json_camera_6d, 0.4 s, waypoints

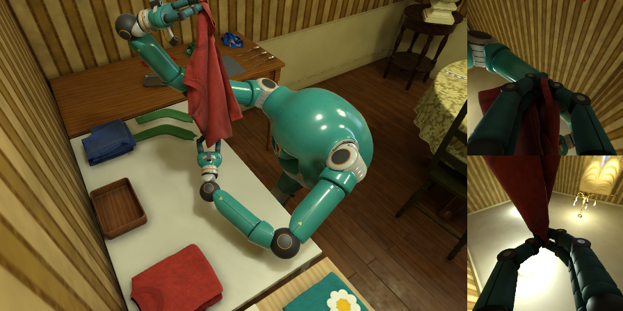R -87 -385 785, 92 -7 -39, 24 -69 68, 0, tips 0 -7 146, 12 5 147, -12 5 148. L -93 -84 1152, -5 -89 46, -100 4 -5, 0, tips 0 5 146, 12 -4 147, -12 -5 148. Base. Camera 958, -1 -71 -71
{"right": {"position": [-0.087, -0.385, 0.785], "rotation": [0.312, 0.721, 0.619, 0.235, -0.690, 0.685], "gripper": 0.000, "thumb": [0.000, -0.007, 0.146], "index": [0.012, 0.005, 0.147], "middle": [-0.012, 0.005, 0.148]}, "left": {"position": [-0.093, -0.084, 1.152], "rotation": [-0.023, 0.459, 0.888, -0.998, 0.038, -0.045], "gripper": 0.000, "thumb": [0.000, 0.005, 0.146], "index": [0.012, -0.004, 0.147], "middle": [-0.012, -0.005, 0.148]}, "base": [0.000, 0.000, 0.000]}

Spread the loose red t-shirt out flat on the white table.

{"right": {"position": [-0.091, -0.384, 0.790], "rotation": [0.280, 0.769, 0.575, 0.446, -0.634, 0.631], "gripper": 0.000, "thumb": [0.000, 0.024, 0.126], "index": [0.012, -0.018, 0.133], "middle": [-0.012, -0.020, 0.133]}, "left": {"position": [-0.115, -0.074, 1.112], "rotation": [-0.102, 0.593, 0.799, -0.980, 0.081, -0.185], "gripper": 0.000, "thumb": [0.000, -0.026, 0.125], "index": [0.012, 0.022, 0.132], "middle": [-0.012, 0.021, 0.132]}, "base": [0.000, 0.000, 0.000]}
